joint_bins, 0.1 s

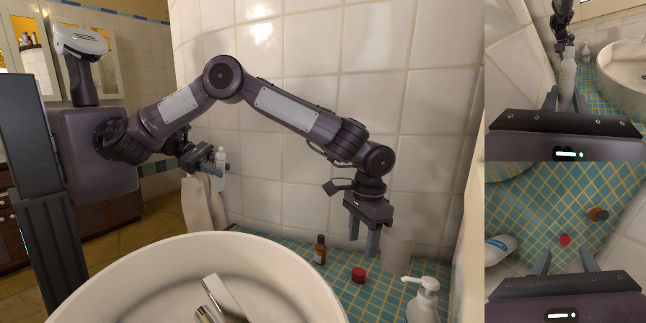R joints -43 135 -49 64 20 57 -5, 362 -728 103, 0 1 -100, 65 76 0, 55. L joints 72 -7 -82 109 -29 -43 -111, 280 -350 237, 24 -91 -34, -94 -13 -32, 29. Torso joints 547. Camera -176 -854 451, 71 65 -27, 67 -74 -4

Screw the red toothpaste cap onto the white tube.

126 128 129 129 128 126 128 128 128 128 128 128 128 128 128 0 128
